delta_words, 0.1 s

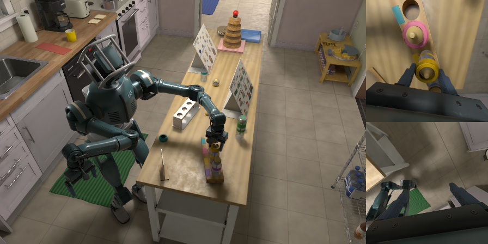R -446 1044 735, 0 100 -1, -57 -1 -82, 110. L 180 1139 1047, 1 100 0, 88 0 -48, 55. Base. Camera 1297, 0 67 74, 100 0 0

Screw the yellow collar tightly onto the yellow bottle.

R right 0 L down 2 ccw 21 close 11 B500500500
